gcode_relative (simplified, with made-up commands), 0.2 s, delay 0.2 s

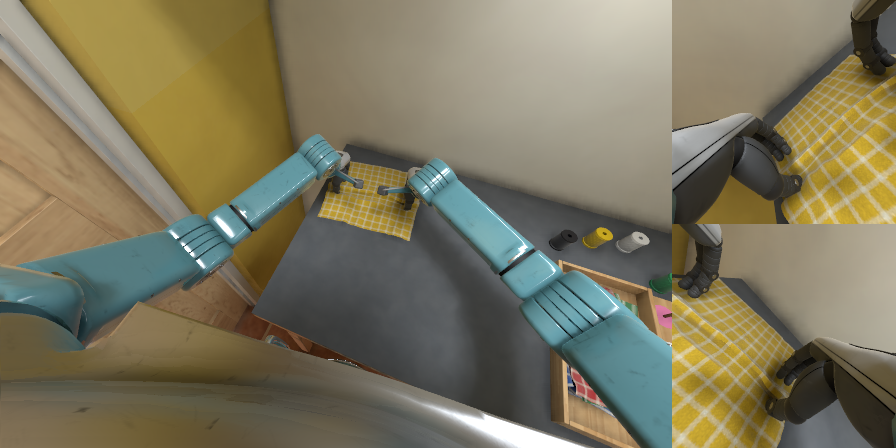R 597 -48 795, 1 0 -100, 100 0 1, 33, tips 15 23 124, 21 71 125, 4 71 126. L 600 143 795, 1 0 -100, -100 0 -1, 33, tips 15 -23 124, 21 -71 126, 4 -71 125. Base. Camera 128 19 1366, 51 15 -85, 27 -96 0

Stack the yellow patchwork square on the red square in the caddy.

T1 G91 G1 X0.0 Y0.0 Z0.0 A0.0 B0.0 C0.0 S20.0
T1 M100 (thumb) 0.1 -5.0 1.5
T1 M100 (index) 0.0 2.2 0.8
T1 M100 (middle) 0.0 0.0 0.9
T2 G91 G1 X0.0 Y0.0 Z0.0 A0.0 B0.0 C0.0 S0.4
T2 M100 (thumb) 1.2 -16.6 -6.0
T2 M100 (index) -1.0 11.6 -4.1
T2 M100 (middle) 0.0 6.4 -2.1
